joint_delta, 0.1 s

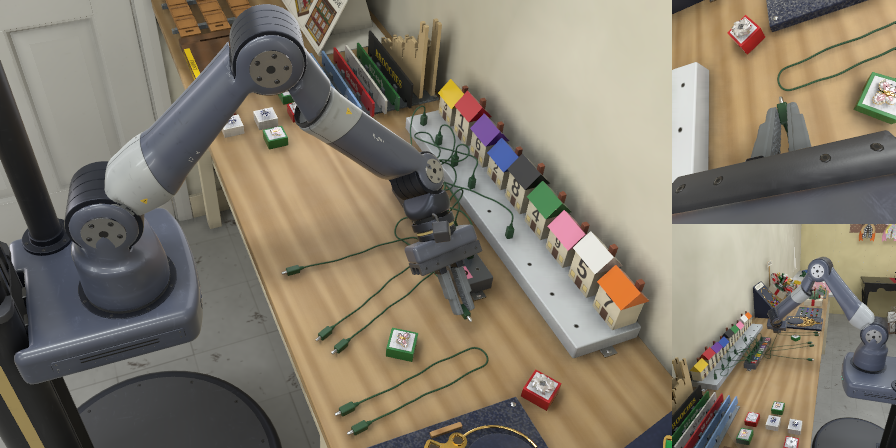R joints 11 51 82 -61 48 -62, 569 -242 903, 12 -68 -73, -99 -10 -7, 11. Torso joints 511. Base. Camera 117 -913 1848, 24 68 -70, 94 -33 0

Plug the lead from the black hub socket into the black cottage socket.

R501454505553484526489 B500500500
